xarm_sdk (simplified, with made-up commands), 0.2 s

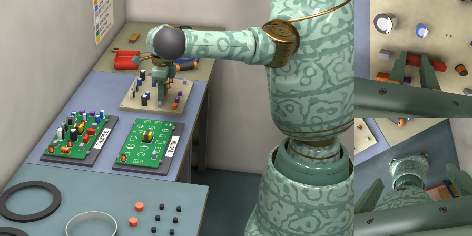R 402 -129 301, 0 0 -100, 0 -100 0, 110. L 494 201 16, 0 0 -100, 22 -98 0, 23. Base. Camera -228 1787 953, 33 -80 -51, -92 -39 1
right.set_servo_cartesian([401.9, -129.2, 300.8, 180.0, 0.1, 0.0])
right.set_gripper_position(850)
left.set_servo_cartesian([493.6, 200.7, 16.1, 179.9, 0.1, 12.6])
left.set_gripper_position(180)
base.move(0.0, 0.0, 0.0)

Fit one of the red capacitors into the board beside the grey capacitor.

left.set_servo_cartesian([492.7, 203.3, 31.5, 180.0, 0.1, 12.1])
left.set_gripper_position(0)
base.move(0.1, -0.1, 0.0)
